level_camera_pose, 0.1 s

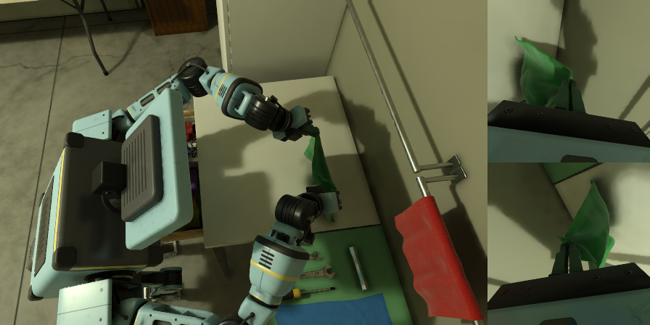R 240 866 325, 62 65 43, -77 62 16, 4. L 200 835 516, 78 61 11, 61 -79 7, 3. Base. Camera 1212, -1 90 45, 100 1 0
R560717331562565543423562516004 L550709379578561511561421507003 B500500500

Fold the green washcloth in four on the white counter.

R557713331563565543425565511006 L547706379578562511561421508001
